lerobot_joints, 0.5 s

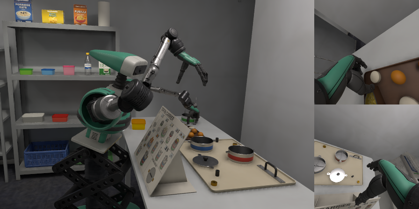R joints 130 37 -57 97 81 -115 55, 494 -136 1169, 0 0 -100, 100 0 0, 96, tips 15 -12 123, 21 106 124, 4 106 125, -13 107 122, -28 104 102. L joints 61 92 -48 120 50 -85 74, 477 470 814, -12 13 -98, -70 -71 -1, 37, tips 15 -11 124, 15 -83 126, 6 -44 74, -10 -40 66, -22 -39 59. Torso joints 126. Base. Camera 575 -1300 1312, -19 96 -21, 98 20 3
{"right_j1.pos": 129.8, "right_j2.pos": 37.5, "right_j3.pos": -57.3, "right_j4.pos": 97.4, "right_j5.pos": 81.1, "right_j6.pos": -114.9, "right_j7.pos": 54.8, "right_grip.pos": 100, "right_thumb_x.pos": 15.0, "right_thumb_y.pos": -12.0, "right_thumb_z.pos": 123.1, "right_index_x.pos": 21.1, "right_index_y.pos": 105.6, "right_index_z.pos": 124.2, "right_middle_x.pos": 4.0, "right_middle_y.pos": 106.3, "right_middle_z.pos": 125.3, "right_ring_x.pos": -12.5, "right_ring_y.pos": 106.7, "right_ring_z.pos": 121.6, "right_little_x.pos": -28.1, "right_little_y.pos": 104.4, "right_little_z.pos": 102.2, "left_j1.pos": 61.0, "left_j2.pos": 91.7, "left_j3.pos": -48.1, "left_j4.pos": 120.2, "left_j5.pos": 50.4, "left_j6.pos": -85.2, "left_j7.pos": 74.0, "left_grip.pos": 39, "left_thumb_x.pos": 15.1, "left_thumb_y.pos": -10.8, "left_thumb_z.pos": 124.4, "left_index_x.pos": 15.1, "left_index_y.pos": -82.7, "left_index_z.pos": 125.7, "left_middle_x.pos": 6.0, "left_middle_y.pos": -43.6, "left_middle_z.pos": 73.9, "left_ring_x.pos": -9.7, "left_ring_y.pos": -40.1, "left_ring_z.pos": 66.0, "left_little_x.pos": -21.6, "left_little_y.pos": -39.2, "left_little_z.pos": 59.5, "t1.pos": 125.7, "forward.pos": 0.0, "left.pos": 0.0, "turn_left.pos": 0.0}

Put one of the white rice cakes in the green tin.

{"right_j1.pos": 129.8, "right_j2.pos": 37.5, "right_j3.pos": -57.3, "right_j4.pos": 97.4, "right_j5.pos": 81.1, "right_j6.pos": -115.0, "right_j7.pos": 54.8, "right_grip.pos": 100, "right_thumb_x.pos": 14.9, "right_thumb_y.pos": -12.0, "right_thumb_z.pos": 123.1, "right_index_x.pos": 21.1, "right_index_y.pos": 105.6, "right_index_z.pos": 124.3, "right_middle_x.pos": 3.9, "right_middle_y.pos": 106.3, "right_middle_z.pos": 125.3, "right_ring_x.pos": -12.6, "right_ring_y.pos": 106.7, "right_ring_z.pos": 121.6, "right_little_x.pos": -28.2, "right_little_y.pos": 104.3, "right_little_z.pos": 102.2, "left_j1.pos": 58.2, "left_j2.pos": 91.2, "left_j3.pos": -50.4, "left_j4.pos": 119.9, "left_j5.pos": 47.3, "left_j6.pos": -82.0, "left_j7.pos": 76.8, "left_grip.pos": 30, "left_thumb_x.pos": 15.0, "left_thumb_y.pos": -16.8, "left_thumb_z.pos": 124.3, "left_index_x.pos": 15.1, "left_index_y.pos": -77.1, "left_index_z.pos": 125.7, "left_middle_x.pos": 6.7, "left_middle_y.pos": -43.5, "left_middle_z.pos": 74.1, "left_ring_x.pos": -9.7, "left_ring_y.pos": -40.1, "left_ring_z.pos": 66.0, "left_little_x.pos": -21.3, "left_little_y.pos": -39.2, "left_little_z.pos": 58.8, "t1.pos": 125.6, "forward.pos": 0.0, "left.pos": 0.0, "turn_left.pos": 0.0}
